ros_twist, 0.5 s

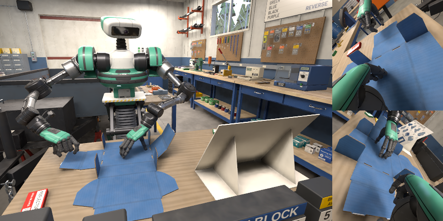R 479 -256 842, 5 15 -99, 32 94 15, 38, tips 16 9 119, 15 81 114, 6 44 75, -10 40 66, -21 39 60. L 464 28 815, 1 -2 -100, -29 96 -2, 96, tips 15 12 123, 21 -106 124, 4 -105 124, -12 -107 122, -28 -103 103. Base. Camera 1259 -1 1252, -93 22 -29, 23 97 0

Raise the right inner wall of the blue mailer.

right_twist: {linear: {x: -0.001, y: -0.008, z: -0.027}, angular: {x: 0.00, y: 0.00, z: 0.00}}
right_gripper: {position: 0.029}
right_thumb: {thumb_x: 0.000, thumb_y: 0.005, thumb_z: -0.007}
right_index: {index_x: -0.001, index_y: -0.001, index_z: 0.001}
right_middle: {middle_x: -0.001, middle_y: 0.000, middle_z: -0.002}
right_ring: {ring_x: 0.002, ring_y: 0.000, ring_z: 0.000}
right_little: {little_x: 0.002, little_y: 0.001, little_z: -0.001}
left_twist: {linear: {x: 0.001, y: 0.001, z: -0.004}, angular: {x: 0.00, y: 0.00, z: 0.00}}
left_gripper: {position: 0.096}
left_thumb: {thumb_x: 0.000, thumb_y: 0.000, thumb_z: 0.000}
left_index: {index_x: 0.000, index_y: 0.000, index_z: 0.000}
left_middle: {middle_x: -0.001, middle_y: -0.004, middle_z: 0.003}
left_ring: {ring_x: 0.000, ring_y: 0.000, ring_z: 0.000}
left_little: {little_x: 0.000, little_y: 0.000, little_z: 0.000}
cmd_vel: {linear: {x: 0.000, y: 0.000}, angular: {z: 0.000}}
